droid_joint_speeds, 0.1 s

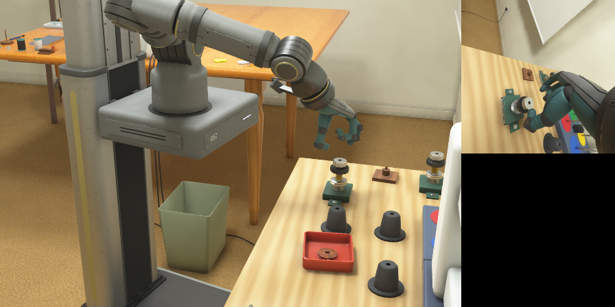R joints 84 62 79 107 142 -42 127, 481 -86 98, 7 -3 -100, 60 80 1, 27, tips 13 12 91, 13 67 91, 6 37 62. Torso joints 489. Base. Camera 842 -1147 544, -45 80 -38, 87 49 0

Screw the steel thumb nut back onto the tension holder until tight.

[0.33, 0.05, 0.30, 0.30, -0.14, 0.03, -0.50, 0.66, 0.000, 0.000, 0.000, 0.000, 0.000, 0.000, 0.000, 0.000, 0.000, 0.000, 0.000, 0.000, 0.00]
